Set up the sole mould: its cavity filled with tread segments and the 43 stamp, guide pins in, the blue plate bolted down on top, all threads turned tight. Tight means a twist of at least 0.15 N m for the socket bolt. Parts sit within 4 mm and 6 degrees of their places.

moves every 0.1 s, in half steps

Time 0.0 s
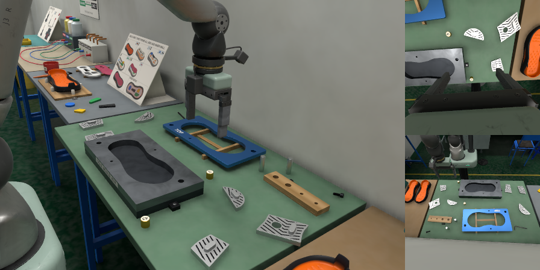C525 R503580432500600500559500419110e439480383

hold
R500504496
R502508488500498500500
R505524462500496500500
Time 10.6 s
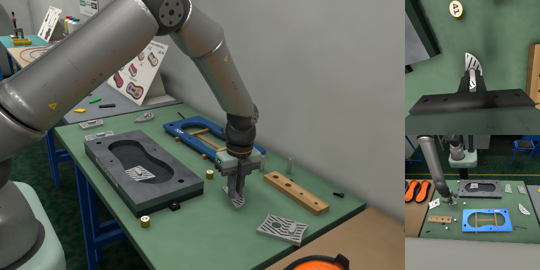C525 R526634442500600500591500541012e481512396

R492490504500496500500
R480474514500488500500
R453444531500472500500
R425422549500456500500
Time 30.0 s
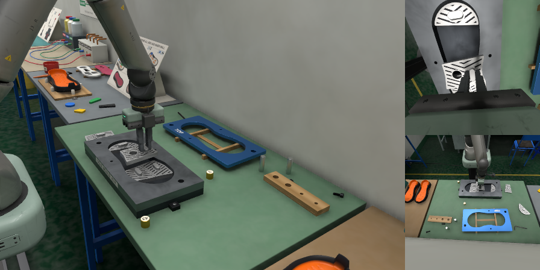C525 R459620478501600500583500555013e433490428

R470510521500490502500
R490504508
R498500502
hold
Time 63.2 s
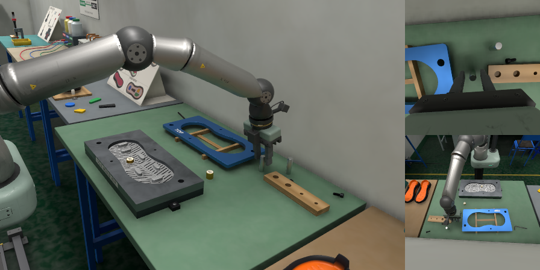C525 R551629482517598512559499419034e461540447

hold
hold
hold
hold
R492490496
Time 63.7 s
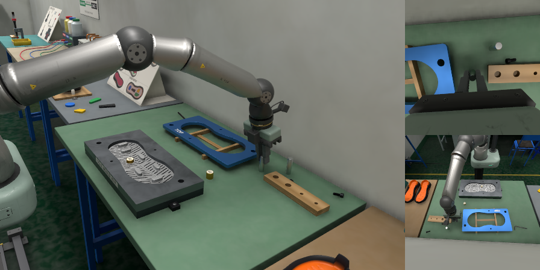C525 R551629482517598512559499419015e461540447

R480476488500498500500
R455448473500494500500
R427430459500490500500
R403434444500488500500
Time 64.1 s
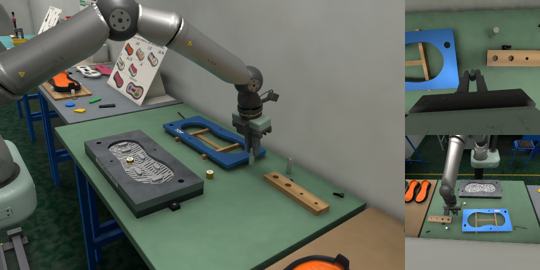C525 R539617475518598513563499422015e454522442

R389456434500486502500
R383478432500486502500
R381492434500486502500
R381500434498486502500
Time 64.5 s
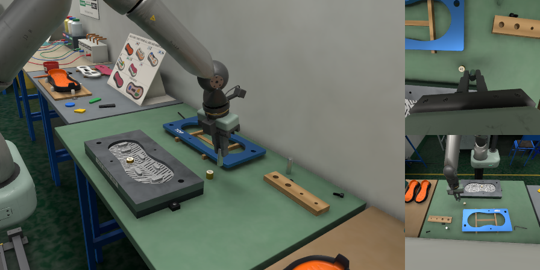C525 R517613462516598515570499428015e439500431

R383502432498486502500
R395506440500486502500
R413512450500488502500
R443514467
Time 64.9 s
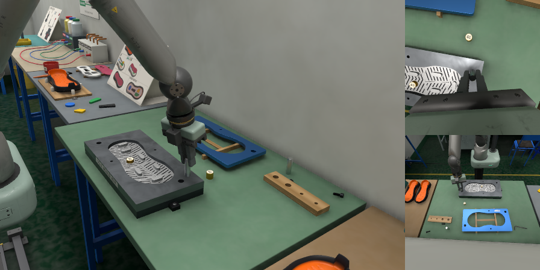C525 R492615448514598516577499436015e427490422

R470512483500496500500
R490506494500498500500
R498502498
hold
hold
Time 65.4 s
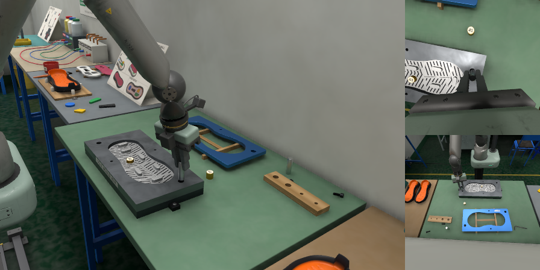C525 R490616447514598516578499437015e426489420

R500504500
R500508502
R500512502
R500514500
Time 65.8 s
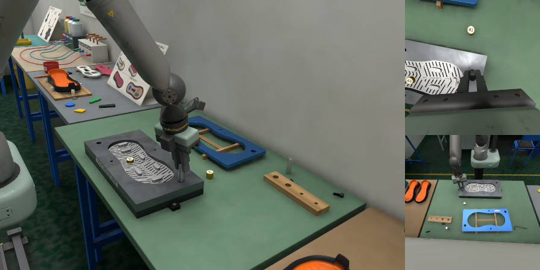C525 R490618447514598516578499437015e427490420

R500516500
R502518498
R502516500
R502514500
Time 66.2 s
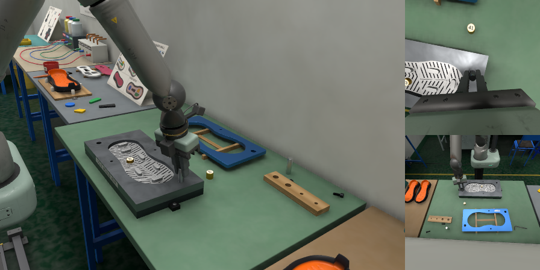C525 R490621447514598516578500437015e430492420

R502512500
R502510498
hold
hold
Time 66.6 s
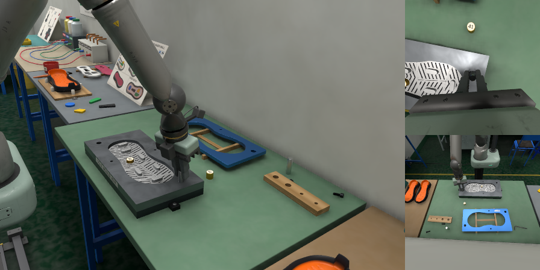C525 R490623447513598516578500437015e431493420

R502502500500500498515
hold
hold
R498500500
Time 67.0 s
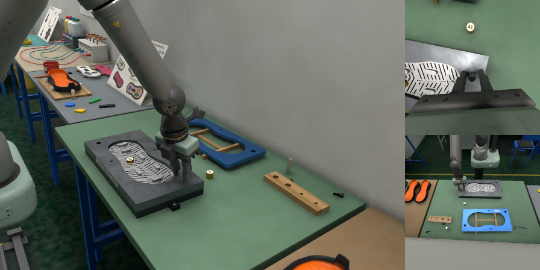C525 R490623447514598516578499437030e432493420

R500498500
R508492502500502500500
R520486508502506500500
R552490523504514496500
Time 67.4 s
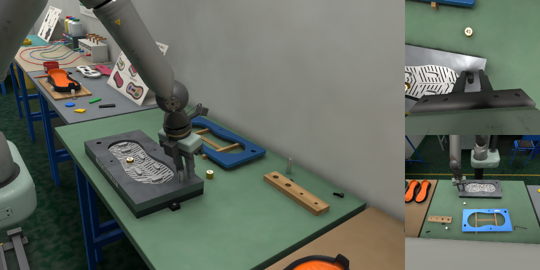C525 R494621448515597517575499434030e431493420

R583498536508522492506
R609500546510530490500
R623498548510534488500
R629500555510536486500
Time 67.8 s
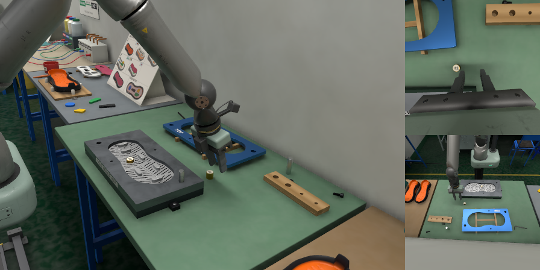C525 R515621457525595519561500421036e440500427

R631500553510536484500
R631498553510536482500
R631498553508536482500
R631498551506536482500
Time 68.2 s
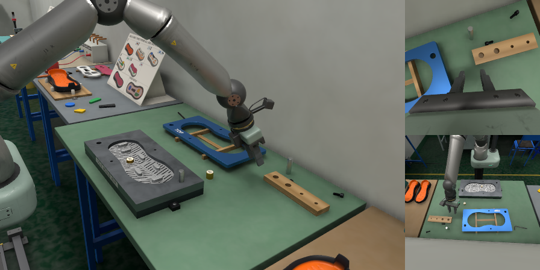C525 R547621470542589515534500406036e449514441

R629498549504534482500
R617498544504532484500
R597498538504526484500
R564498523502518488500
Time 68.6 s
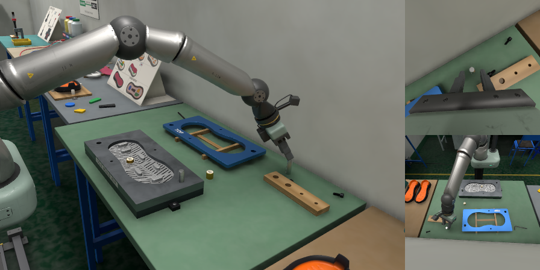C525 R570621479554584508514500401036e456535455

R532500513500510494500
R514498504
hold
hold
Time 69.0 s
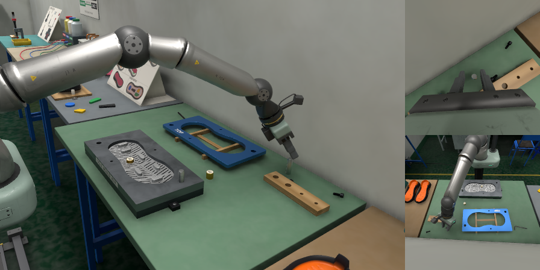C525 R573620480555583506511500401036e457541457

hold
R500514496500500498500
R500526494
R500530496
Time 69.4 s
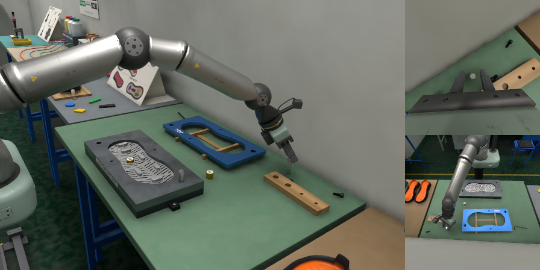C525 R573624479556583506511500401036e458542457

R500526498
R498520500
R500512500
R500506500
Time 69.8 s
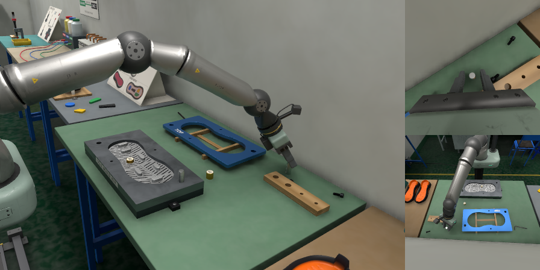C525 R573628479556583506511500401036e458544457

hold
hold
R500500500500500500464
hold
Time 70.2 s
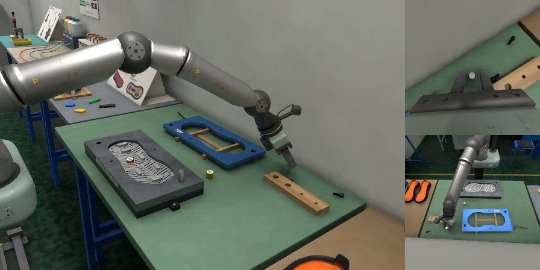C525 R573628479556583506511500401018e458544457

hold
hold
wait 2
R500488500
R498474500
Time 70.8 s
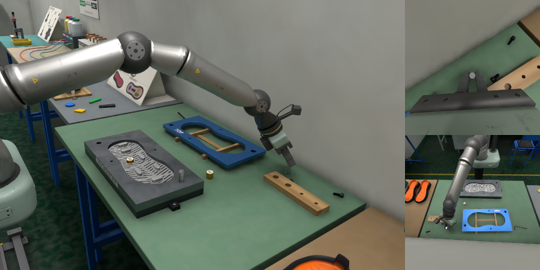C525 R573628479556583506511500401015e458544457

R486446502
R468430503500502500500
R432436509500508500500
R400462512500512500500
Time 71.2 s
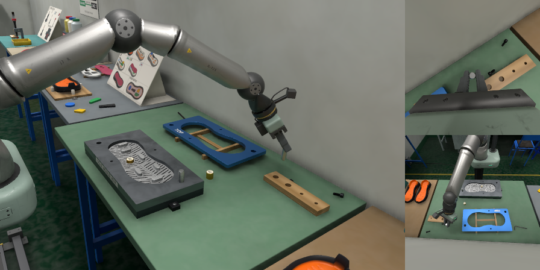C525 R567616479556582505509500400015e451529459

R376482518500512500500
R364494517500514502500
R360500515498514502500
R362500515498514502500
